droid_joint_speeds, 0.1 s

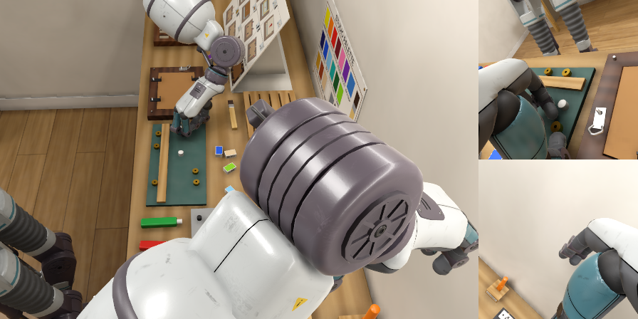R joints 26 75 20 111 77 -95 16, 517 -571 540, 0 0 -100, 100 0 0, 119, tips 21 -14 152, 30 130 154, 6 130 155. L joints 75 42 -100 88 -69 76 67, 511 175 7, -1 -1 -100, 88 47 -2, 10, tips 24 -36 133, 26 -80 135, 9 -54 93. Torso joints 563. Base. Camera 285 -734 988, 25 60 -76, 94 -34 4

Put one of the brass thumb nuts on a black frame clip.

[0.00, 0.00, 0.00, 0.00, 0.00, 0.00, 0.00, 0.00, 0.000, 0.000, 0.000, 0.000, 0.000, 0.000, 0.000, 0.000, 0.000, 0.00, 0.00, 0.00, 0.00, 0.00, 0.00, 0.00, 0.98, -0.005, -0.014, -0.001, 0.000, 0.016, 0.000, 0.000, 0.000, 0.000, 0.000, 0.000, 0.000, 0.00]
